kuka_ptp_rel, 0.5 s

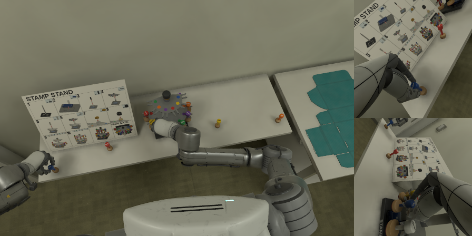R joints 25 32 -64 116 -6 -56 20, 549 -19 108, 50 -8 -86, 49 85 21, 12, tips 15 30 134, 17 69 135, 7 49 67, -11 46 60. L joints 37 88 -88 104 40 -3 36, 506 491 62, 0 0 -100, -86 50 0, 8, tips 16 -33 135, 17 -66 137, 7 -47 80, -11 -44 71. Torso joints 813. Base. Camera 81 28 1144, 43 -11 -90, -25 -97 0

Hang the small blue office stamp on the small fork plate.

R: PTP_REL {A1 -0.79, A2 0.32, A3 -1.12, A4 6.80, A5 -1.48, A6 -6.93, A7 1.08}
R: GRIP(19.9)
R: SET_thumb({thumb_x -0.6, thumb_y -4.6, thumb_z 0.0})
R: SET_index({index_x -0.2, index_y 6.4, index_z -0.1})
R: SET_middle({middle_x 0.1, middle_y -0.5, middle_z 4.6})
R: SET_ring({ring_x 0.0, ring_y -1.0, ring_z 7.1})
L: PTP_REL {A1 0.49, A2 2.09, A3 2.97, A4 7.75, A5 -2.22, A6 -5.90, A7 2.49}
L: GRIP(0.0)
L: SET_thumb({thumb_x 1.1, thumb_y -10.5, thumb_z -3.6})
L: SET_index({index_x 2.0, index_y 10.2, index_z -4.4})
L: SET_middle({middle_x 0.2, middle_y 0.0, middle_z -4.9})
L: SET_ring({ring_x 0.0, ring_y 0.0, ring_z -4.8})
SET_torso({t1 -1.0})
